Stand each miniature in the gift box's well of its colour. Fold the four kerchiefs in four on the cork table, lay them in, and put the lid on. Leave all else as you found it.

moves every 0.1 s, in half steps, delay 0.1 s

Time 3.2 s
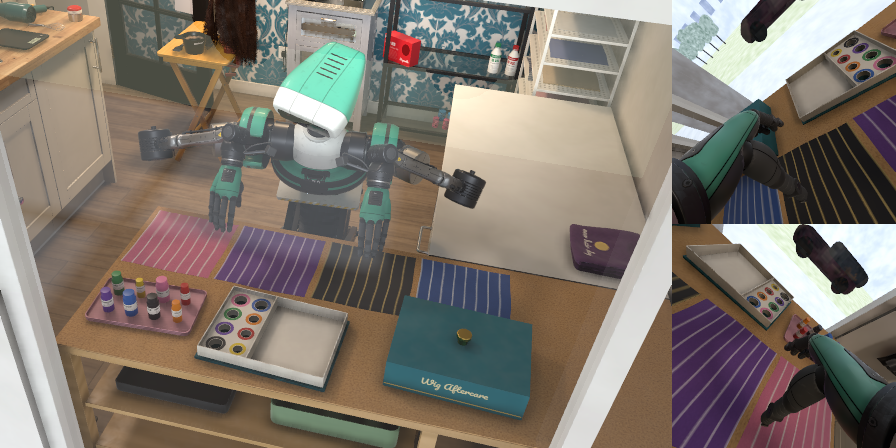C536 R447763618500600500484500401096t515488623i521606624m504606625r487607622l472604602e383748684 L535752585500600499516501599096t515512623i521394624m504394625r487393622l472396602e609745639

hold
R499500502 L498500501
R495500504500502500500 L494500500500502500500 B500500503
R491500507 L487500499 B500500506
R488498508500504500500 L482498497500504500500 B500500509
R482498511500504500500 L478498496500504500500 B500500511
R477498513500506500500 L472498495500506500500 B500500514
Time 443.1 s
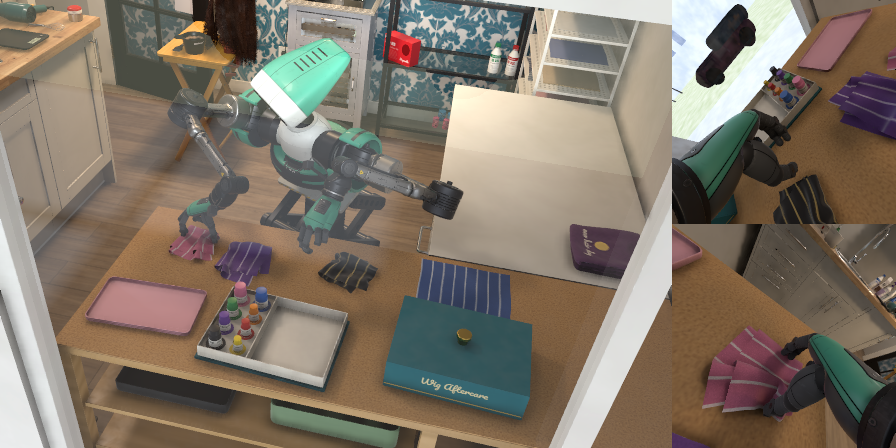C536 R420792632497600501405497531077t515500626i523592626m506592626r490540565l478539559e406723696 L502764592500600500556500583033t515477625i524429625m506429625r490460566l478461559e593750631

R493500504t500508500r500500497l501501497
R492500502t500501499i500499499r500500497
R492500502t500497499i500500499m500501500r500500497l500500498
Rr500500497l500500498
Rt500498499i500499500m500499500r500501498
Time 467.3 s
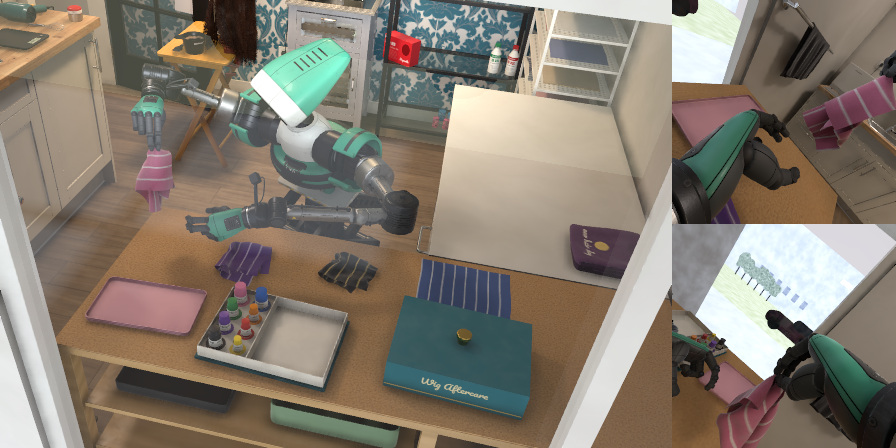C536 R399712621504585448506448415000t515542622i523552624m507552624r490543556l478541551e383724740 L424757610431534564568499573049t515485625i524421625m506421625r490460566l479461559e560748609

R498490501498484501500 L442506514519502522500
R499490502500488500500 L455504510513502517500
R501494502500492500500 L469502509510502512500
L485502504506500507500
R500498500
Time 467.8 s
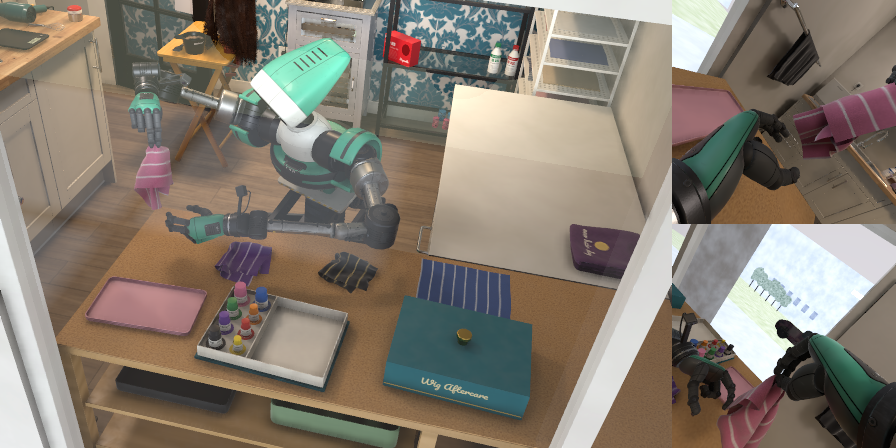C536 R399710621510585448516447417000t515542622i523552624m507552624r490543556l478541551e383726738 L412758613429515569570500571049t515485625i524421625m506421625r490460566l479461559e548758606

hold
hold
hold
hold
hold
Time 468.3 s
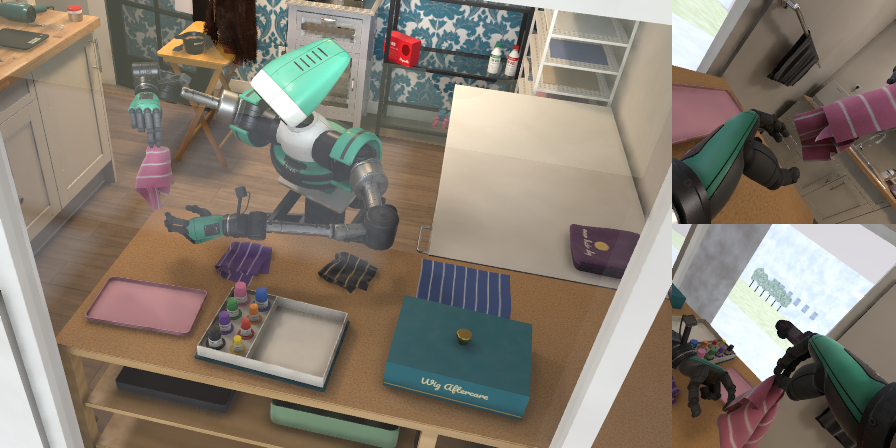C536 R399710620510585448516447417000t515542622i523552624m507552624r490543556l478541551e383726737 L412758613429514569570500572049t515485625i524421625m506421625r490460566l479461559e547759606

hold
hold
hold
hold
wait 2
Le498512501
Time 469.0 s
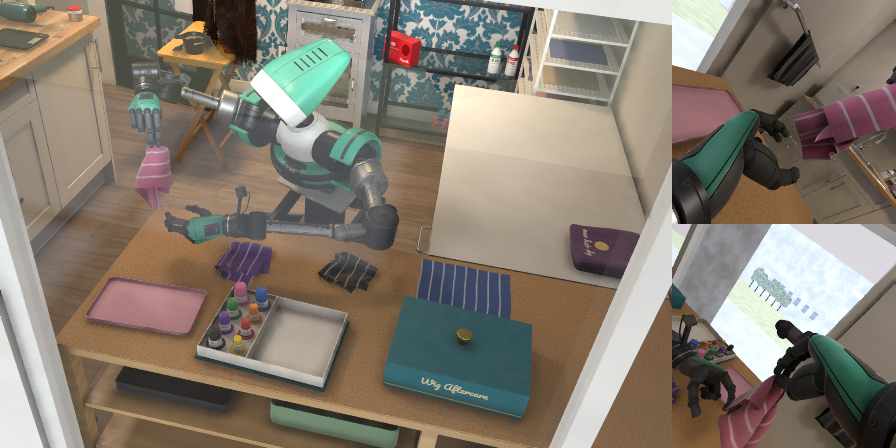C536 R399710621510585448516447417000t515542622i523552624m507552624r490543556l478541551e383726737 L412758613429514569570500572049t515485625i524421625m506421625r490460566l479461560e547759606

L501498502e497528503
Le495542505
Le493546506
L501500502e490550509
L499500502e487554512
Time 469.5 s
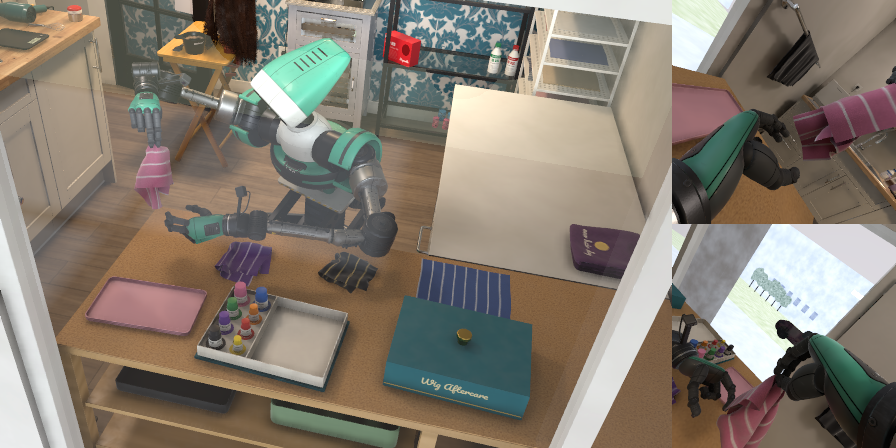C536 R399710621510585448516447417000t515542622i523552624m507552624r490543556l478541551e383726737 L412758613429514569569500572049t515485625i524421625m506421625r490460566l479461559e547766607

L499498502498502501500e483558515
Le480562518
R500500500500502500500 L501502502500498500500e484552519
R501500498500508500500 L501502504500490500500e499530513
R501500496500514500500 L502504508500482500500e512512505
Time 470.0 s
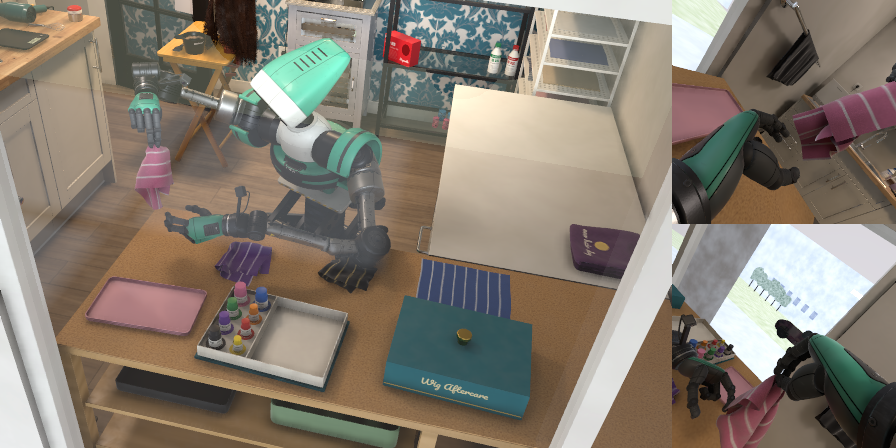C536 R398710620509585448515447416000t515542622i523552624m507552624r490543556l478541551e383726737 L412758613428514568569500573049t515485625i524421625m506421625r490460566l479461559e543780611

R500502494502522499500 L503504512501474502500e516510506
R499502490502526499500 L504506515501472502500
R501504487502530499500 L506508515501470502500
R506498498500496500500 L505498496500500500500
hold
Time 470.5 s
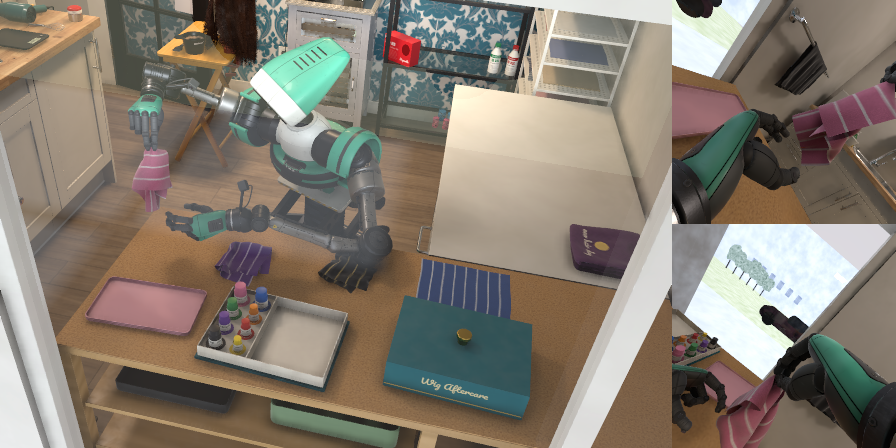C536 R397711619500586448497448414000t515542622i523552624m507552624r490543556l478541551e384722738 L411758614420514558559501581049t515485625i524421625m506421625r490460566l479461560e545782612

hold
R508496498501500502500
hold
R505498496 L505500496
Le503492497
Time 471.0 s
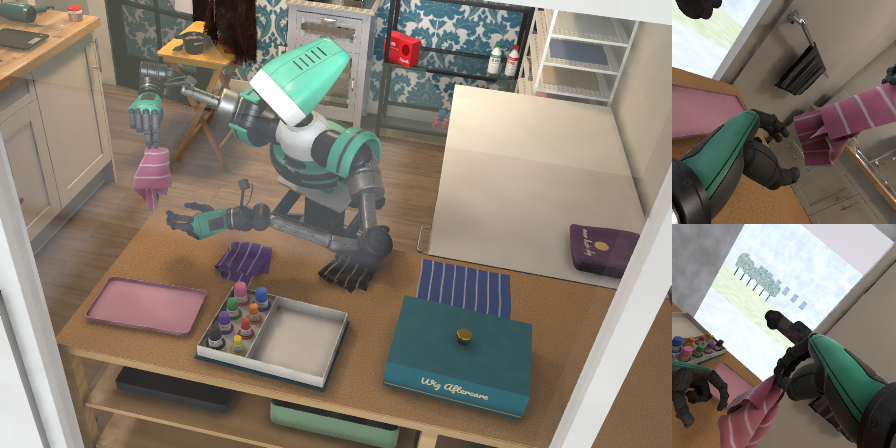C536 R398711620504585448504448415000t515542622i523552624m507552624r490543556l478541551e383723739 L412757614420514558559502581049t515485625i524421625m506421625r490460566l479461560e545782612

Le505484495
L503496497
R501496502 Le503486497
hold
hold
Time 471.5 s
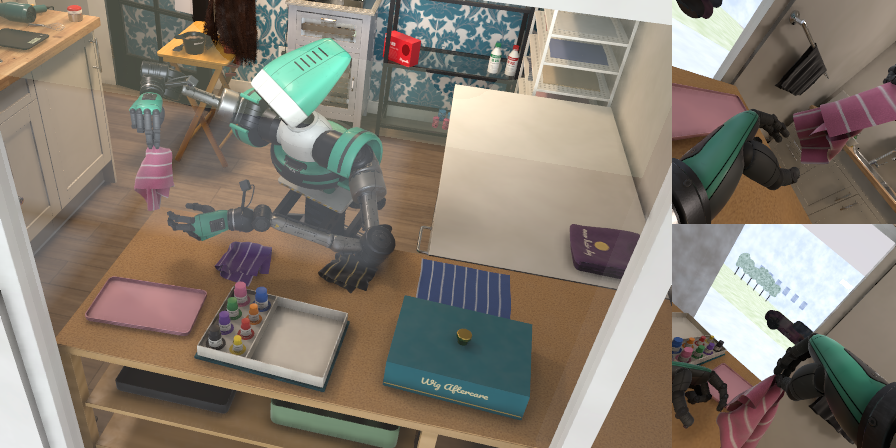C536 R398710619503585448505448415000t515542622i523552624m507552624r490543556l478541551e384723738 L412757614420514558559501581049t515485625i524421625m506421625r490460566l479461559e546780611

hold
hold
L500498500
hold
hold
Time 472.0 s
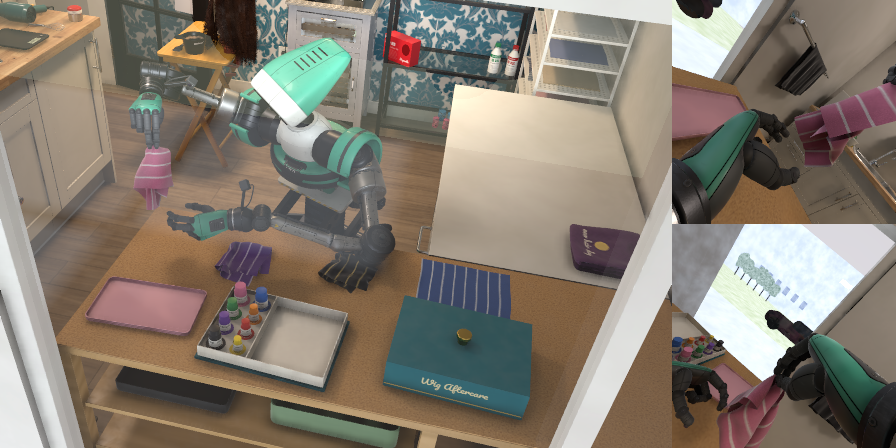C536 R398710619503585448504448415000t515542622i523552624m507552624r490543556l478541551e384723738 L412757613420514558559501581049t515485625i524421625m506421625r490460566l479461559e546779611

hold
hold
L501500502
hold
hold
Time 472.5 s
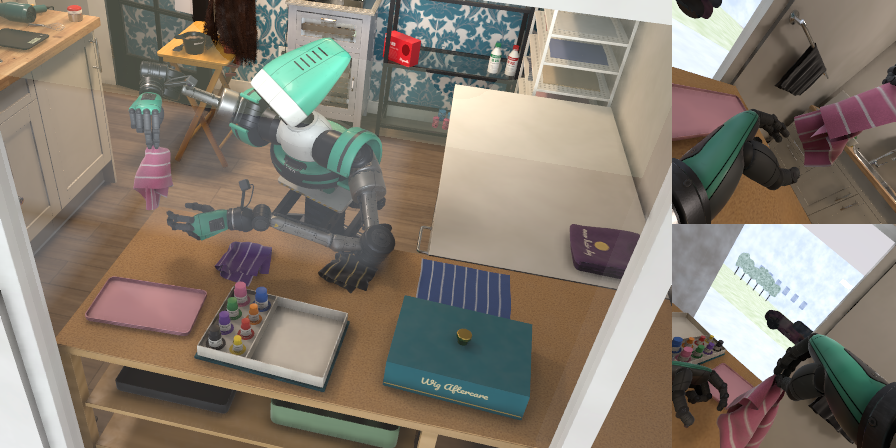C536 R398710619503585448504448415000t515542622i523552624m507552624r490543556l478541551e384723738 L412757614420514558559501581049t515485625i524421625m506421625r490460566l479461559e546779611

hold
hold
hold
hold
hold
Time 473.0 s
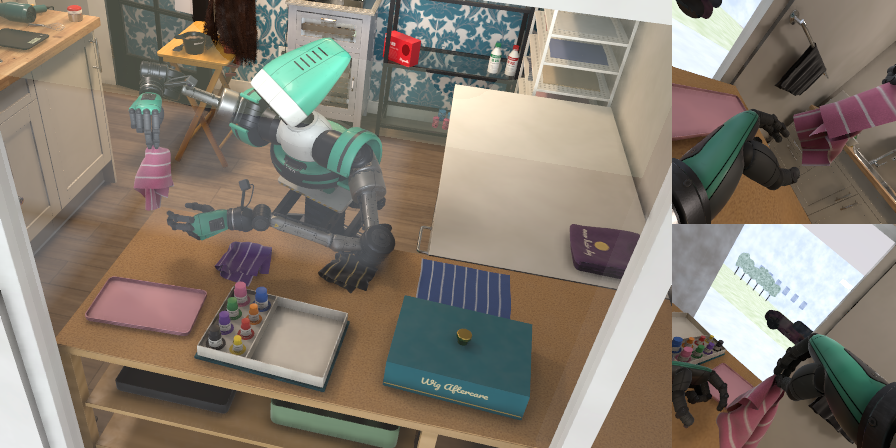C536 R398710619503585448504448415000t515542622i523552624m507552624r490543556l478541551e384723738 L412757614420514558559501581049t515485625i524421625m506421625r490460566l479461559e546779611

hold
hold
hold
hold
hold
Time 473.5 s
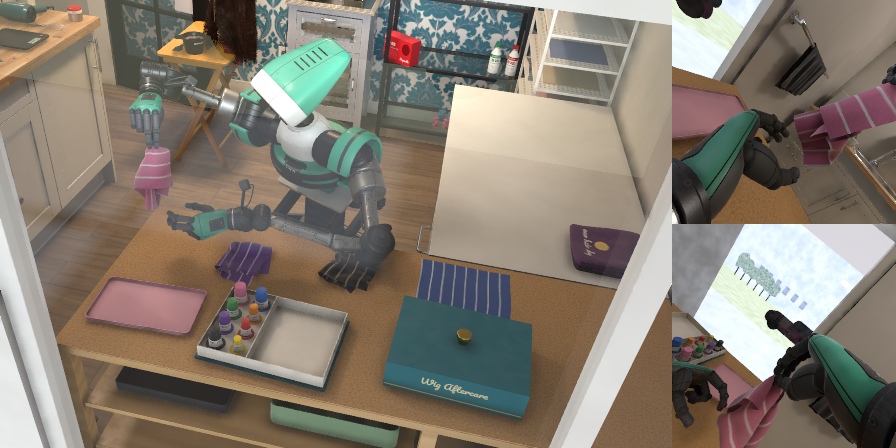C536 R398710619503585448504448415000t515542622i523552624m507552624r490543556l478541551e384723738 L412757614420514558559501581049t515485625i524421625m506421625r490460566l479461559e546779611

hold
hold
hold
hold
hold
hold
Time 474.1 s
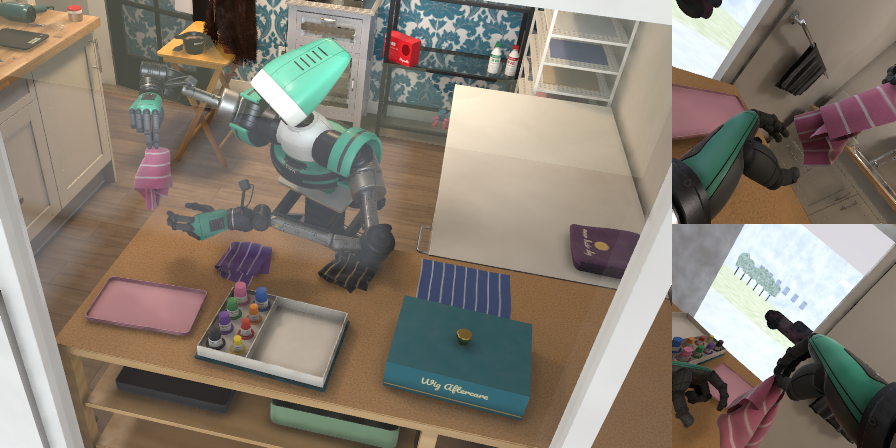C536 R398710619503585448504448415000t515542622i523552624m507552624r490543556l478541551e384723738 L412757614420514558559501581049t515485625i524421625m506421625r490460566l479461560e546779611

Le509468489
Le517438481
L501498498e519424480
Le515430486
L502498499e509434489
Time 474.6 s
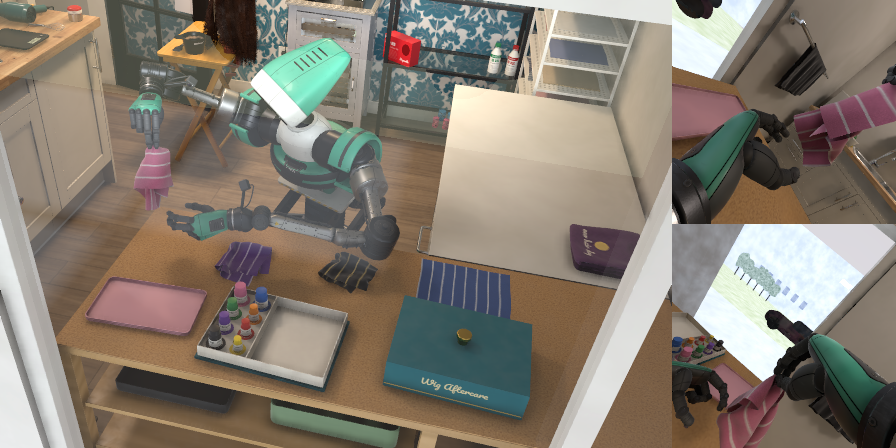C536 R398710619503585448504448415000t515542622i523552624m507552624r490543556l478541551e384723738 L412757614420514558559501581049t515485625i524421625m506421625r490460566l479461559e548770608

L502498499e508440492
Le505448495
Le503456497
L501498502500500500500e502462499
Le500468500
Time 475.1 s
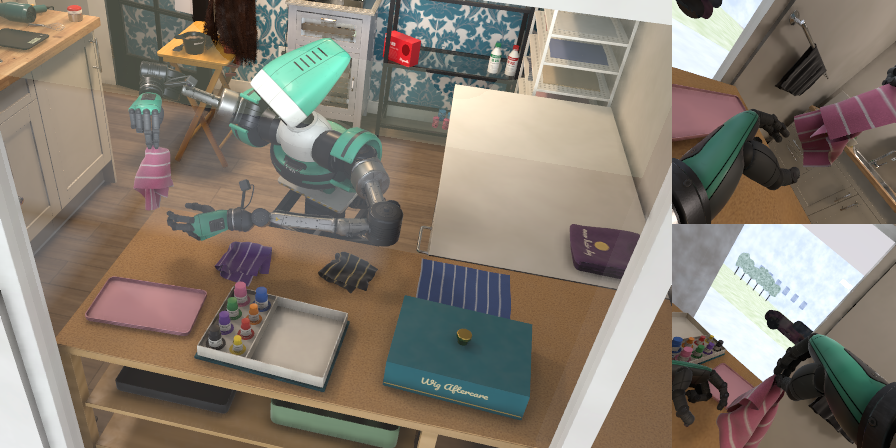C536 R398710619503585448504448415000t515542622i523552624m507552624r490543556l478541551e384723738 L412757614420514558559501581049t515485625i524421625m506421625r490460566l479461560e550756606

Le500470500
L500502500e496474499
Le500478500
Le498480501
hold
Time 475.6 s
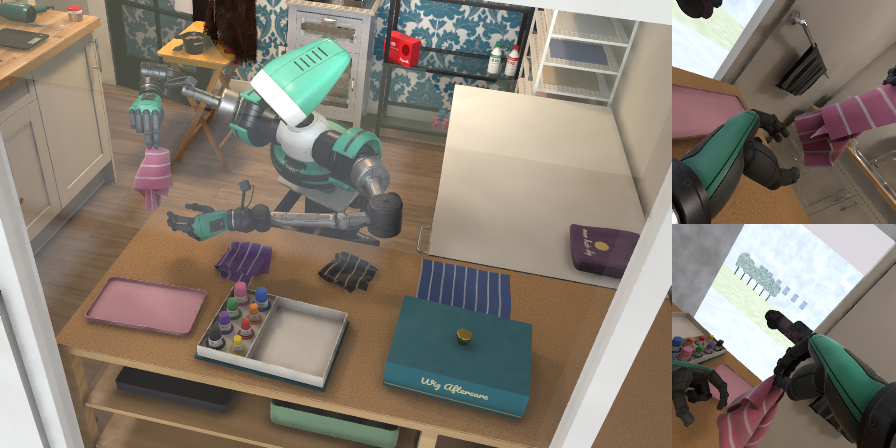C536 R398710619503585448504448415000t515542622i523552624m507552624r490543556l478541551e384723738 L412757613420514558559501581049t515485625i524421625m506421625r490460566l479461560e550749606

hold
hold
hold
hold
hold
hold
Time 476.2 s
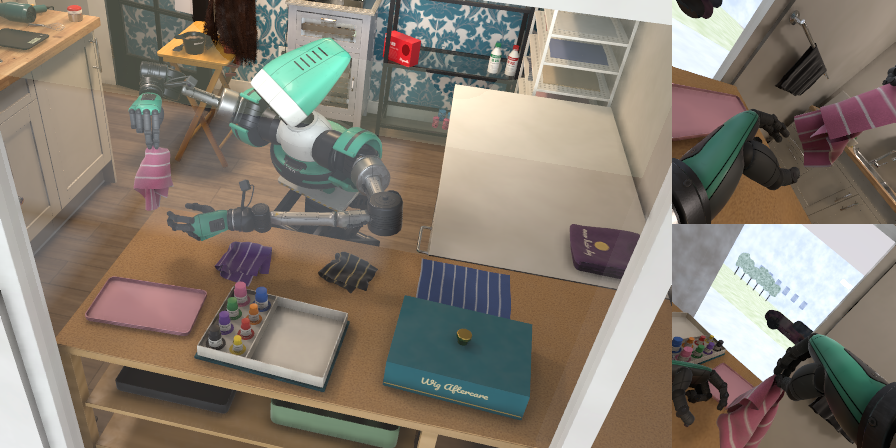C536 R398710619503585448504448415000t515542622i523552624m507552624r490543556l478541551e384723738 L412757614420514558559501581049t515485625i524421625m506421625r490460566l479461560e550748606

hold
hold
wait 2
R500498500500506500500 L501498502500496500500
R499498498500514500500 L501498502500492500500
R499498496502522499500 L503498503499490498500
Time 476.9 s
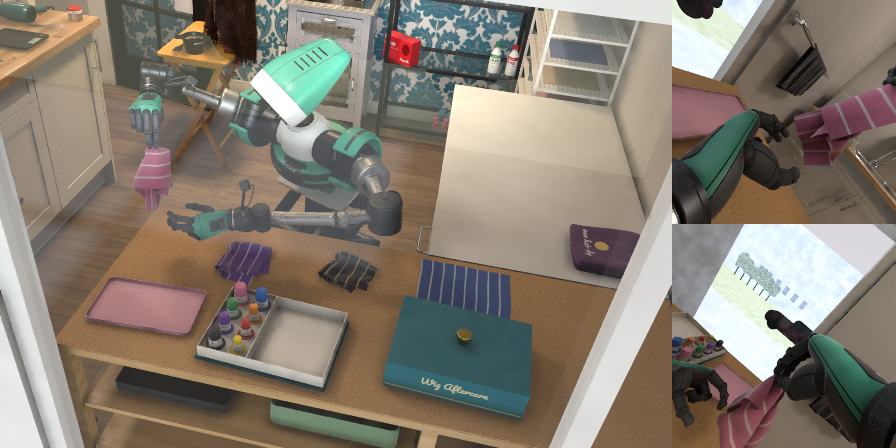C536 R398710619503585448503448415000t515542622i523552624m507552624r490543556l478541551e384723738 L412757614420514558558501581049t515485625i524421625m506421625r490460566l479461559e550748606

R499498496504528499500 L503496503499488498500
R498498494504530499500 L502496506499486498500
R498496494502528499500 L502498506499486498500e500510500
R499498496500520500500
hold
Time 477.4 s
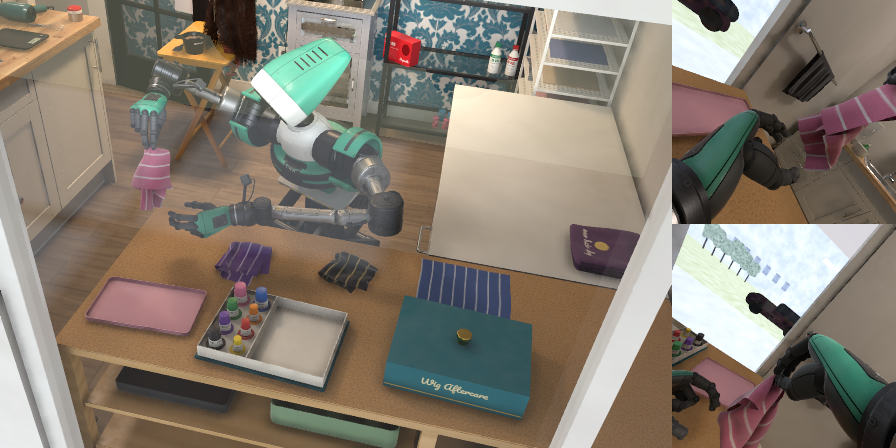C536 R397710618492586450484450415000t515542623i524552624m507552624r490543556l478541551e386718738 L412757614414515549550501587049t515485625i524421625m506421625r490460566l479461559e550748606

hold
hold
hold
R499496498502512499500 L501498502500494500500
R497496497502524499500 L501498504499488498500e498510499
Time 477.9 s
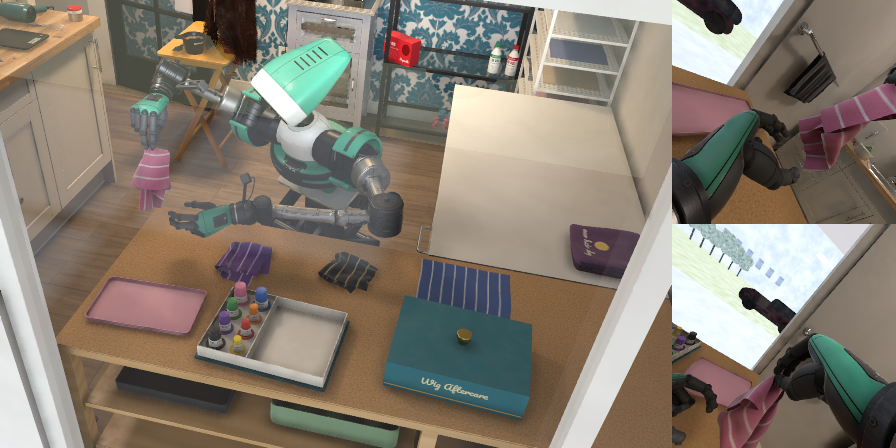C536 R397710618490586451480450416000t515542623i524552624m507552624r490543556l478541551e387717738 L412757614414516548549501587049t515485625i524421625m506421625r490460566l479461559e550749607

R498496494502530499500e521470486 L502498506499486498500
R498500492504532499500 L502498506501486498500
R496496493504532499500 L500496506499486498500e491512498
R496498495502530499500 L500496506499486498500
R497498497500520500500e509494481 L501500504
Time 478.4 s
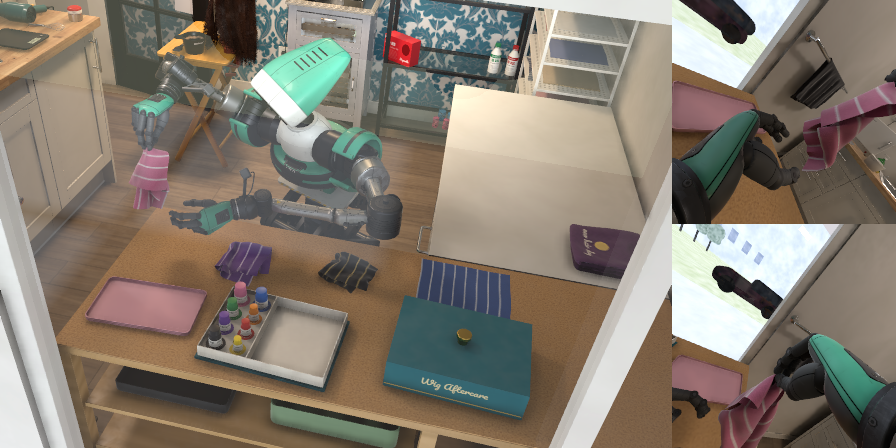C536 R396710616480588456460452422000t516543623i524552624m507552624r490543556l478541551e391711734 L412756615409517538538500592049t515485625i524421625m506421625r490460566l479461559e549751606

R500498500
hold
hold
hold
hold
